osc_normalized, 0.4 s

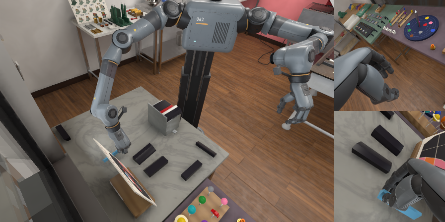R 576 -403 55, -18 -19 -97, 66 70 -26, 3, tips 16 34 123, 24 53 125, 6 54 124, -13 40 60. L 585 260 360, -9 -10 -99, -88 -47 13, 35, tips 16 -21 124, 26 -73 124, 6 -72 125, -13 -41 67. Base. Camera 1127 -203 854, -72 1 -69, -5 100 6

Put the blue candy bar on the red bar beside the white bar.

[-0.257, 0.077, 0.086, 0.000, 0.000, 0.000, 1.00, 0.000, 0.000, 0.000, 0.000, 0.000, 0.000, 0.000, 0.000, 0.000, 0.000, 0.006, -0.015, 0.000, -0.002, 0.000, 0.000, 0.000, 0.000, 0.27, 0.000, 0.000, 0.000, 0.000, 0.000, 0.000, 0.000, 0.000, 0.000, 0.000, 0.000, 0.000, 0.000, 0.000, 0.000]
